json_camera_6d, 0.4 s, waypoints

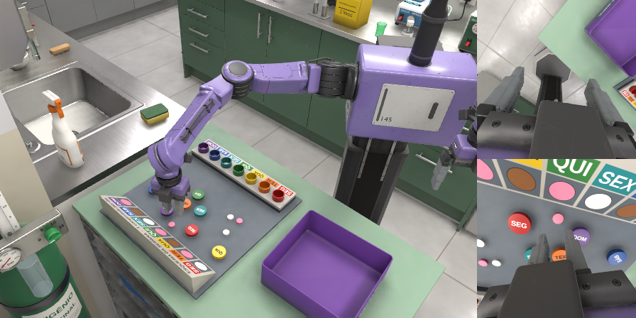R -186 145 1162, -1 74 68, -96 -21 21, 27. L 493 59 898, -1 74 67, -98 -13 12, 94. Base. Camera 1845, 1 -74 -67
{"right": {"position": [-0.186, 0.145, 1.162], "rotation": [-0.293, 0.646, -0.705, -0.956, -0.205, 0.209], "gripper": 0.027}, "left": {"position": [0.493, 0.059, 0.898], "rotation": [-0.175, 0.657, -0.733, -0.985, -0.126, 0.121], "gripper": 0.094}, "base": [0.000, 0.000, 0.000]}

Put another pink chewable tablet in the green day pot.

{"right": {"position": [-0.195, 0.164, 1.159], "rotation": [-0.362, 0.622, -0.694, -0.932, -0.255, 0.258], "gripper": 0.027}, "left": {"position": [0.494, 0.059, 0.898], "rotation": [-0.175, 0.658, -0.732, -0.985, -0.126, 0.121], "gripper": 0.094}, "base": [0.000, 0.000, 0.000]}
